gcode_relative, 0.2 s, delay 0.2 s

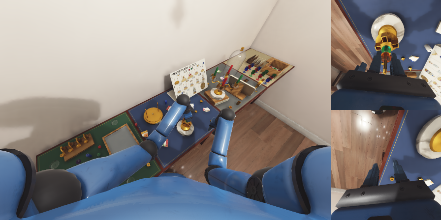R 445 -350 887, 5 -1 -100, 45 89 1, 41. L 513 -168 942, 6 -29 -96, 98 21 0, 27. Base. Head -1 54. Camera 103 -1 1621, 58 -1 -81, -1 -100 0

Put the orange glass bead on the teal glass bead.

T2 G91 G1 X-0.3 Y0.0 Z-0.1 A0.0 B0.0 C0.0 S41.4
